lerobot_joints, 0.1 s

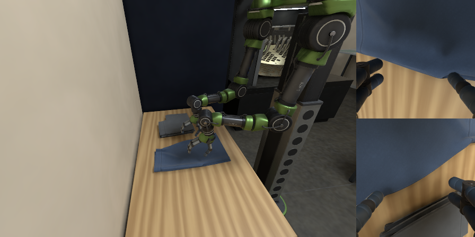R joints -20 8 87 4 -108 20, 520 -79 97, 43 -1 -90, 90 1 43, 90, tips 0 -54 145, 12 53 147, -12 53 147. L joints -15 2 93 3 -108 15, 505 123 95, 45 1 -89, -89 1 -45, 89, tips 0 54 146, 12 -53 147, -12 -52 147. Torso joints 766. Base. Camera 665 829 761, -7 -86 -51, -99 10 -4
{"right_j1.pos": -19.5, "right_j2.pos": 7.5, "right_j3.pos": 86.9, "right_j4.pos": 4.3, "right_j5.pos": -108.2, "right_j6.pos": 20.1, "right_grip.pos": 71, "right_thumb_x.pos": 0.0, "right_thumb_y.pos": -54.0, "right_thumb_z.pos": 145.4, "right_index_x.pos": 11.5, "right_index_y.pos": 52.8, "right_index_z.pos": 146.5, "right_middle_x.pos": -11.5, "right_middle_y.pos": 52.6, "right_middle_z.pos": 146.7, "left_j1.pos": -14.5, "left_j2.pos": 2.4, "left_j3.pos": 92.6, "left_j4.pos": 2.9, "left_j5.pos": -107.7, "left_j6.pos": 15.0, "left_grip.pos": 71, "left_thumb_x.pos": 0.0, "left_thumb_y.pos": 53.8, "left_thumb_z.pos": 145.5, "left_index_x.pos": 11.5, "left_index_y.pos": -52.6, "left_index_z.pos": 146.7, "left_middle_x.pos": -11.5, "left_middle_y.pos": -52.5, "left_middle_z.pos": 147.0, "t1.pos": 765.8, "forward.pos": 0.0, "left.pos": 0.0, "turn_left.pos": 0.0}

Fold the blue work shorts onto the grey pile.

{"right_j1.pos": -18.9, "right_j2.pos": 11.0, "right_j3.pos": 80.1, "right_j4.pos": 5.7, "right_j5.pos": -109.4, "right_j6.pos": 19.6, "right_grip.pos": 71, "right_thumb_x.pos": 0.0, "right_thumb_y.pos": -54.3, "right_thumb_z.pos": 145.4, "right_index_x.pos": 11.5, "right_index_y.pos": 53.5, "right_index_z.pos": 146.3, "right_middle_x.pos": -11.5, "right_middle_y.pos": 52.6, "right_middle_z.pos": 146.4, "left_j1.pos": -13.9, "left_j2.pos": 6.3, "left_j3.pos": 85.6, "left_j4.pos": 3.9, "left_j5.pos": -109.4, "left_j6.pos": 14.5, "left_grip.pos": 71, "left_thumb_x.pos": 0.0, "left_thumb_y.pos": 54.1, "left_thumb_z.pos": 145.5, "left_index_x.pos": 11.5, "left_index_y.pos": -52.9, "left_index_z.pos": 146.7, "left_middle_x.pos": -11.5, "left_middle_y.pos": -52.8, "left_middle_z.pos": 146.9, "t1.pos": 765.8, "forward.pos": 0.0, "left.pos": 0.1, "turn_left.pos": 0.0}
